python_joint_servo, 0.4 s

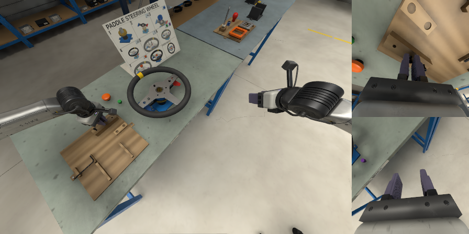R joints 99 74 -96 126 -115 61 47, 507 -330 183, 63 13 -76, 20 -98 0, 44. L joints 98 66 -111 112 -92 76 -55, 461 357 52, 0 0 -100, -98 20 0, 10. Torso joints 292. Base. Head 0 63. Camera 223 0 564, 45 0 -89, 0 -100 0
right.servo_j([1.722, 1.300, -1.672, 2.197, -2.004, 1.060, 0.817])
right.gripper.move(0.044)
left.servo_j([1.709, 1.145, -1.943, 1.957, -1.607, 1.320, -0.968])
left.gripper.move(0.010)
torso.move(0.292)
base.move(0.000, 0.000, 0.000)
head.move(-0.001, 1.099)

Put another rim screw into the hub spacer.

right.servo_j([1.719, 1.299, -1.673, 2.197, -2.008, 1.058, 0.819])
left.servo_j([1.764, 1.149, -1.950, 1.966, -1.573, 1.352, -0.967])
left.gripper.move(0.000)
torso.move(0.294)
